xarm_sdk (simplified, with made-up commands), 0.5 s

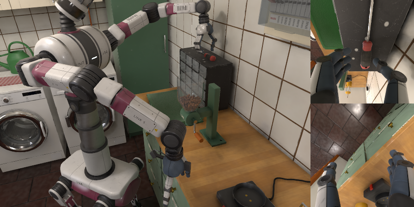R 674 -241 964, 0 0 -100, 0 100 0, 126, tips 0 -75 145, 23 74 147, 0 74 147, -23 74 147. L 536 536 1237, 17 -13 -98, 74 67 4, 54, tips 0 36 145, 23 -35 147, 0 -35 147, -23 -35 147. Camera 920 -774 1640, -44 76 -49, 88 47 -6
right.set_servo_cartesian([673.7, -240.9, 963.9, -180.0, 0.0, 180.0])
right.set_gripper_position(850)
right.move_thumb(0.0, -75.3, 145.1)
right.move_index(23.0, 73.6, 146.7)
right.move_middle(0.0, 73.6, 146.7)
right.move_ring(-23.0, 73.6, 146.7)
left.set_servo_cartesian([535.6, 536.1, 1237.5, 177.7, 12.4, 131.9])
left.set_gripper_position(362)
left.move_thumb(0.0, 36.2, 144.6)
left.move_index(23.0, -35.1, 146.8)
left.move_middle(0.0, -35.2, 146.6)
left.move_ring(-23.0, -35.2, 146.5)

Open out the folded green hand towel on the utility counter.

right.set_servo_cartesian([673.8, -241.1, 963.8, -180.0, 0.0, 180.0])
left.set_servo_cartesian([500.3, 454.9, 1245.6, 178.0, 6.4, 113.3])
left.set_gripper_position(376)
left.move_thumb(0.0, 37.5, 144.7)
left.move_index(23.0, -35.5, 146.8)
left.move_middle(0.0, -36.1, 146.6)
left.move_ring(-23.0, -36.4, 146.5)
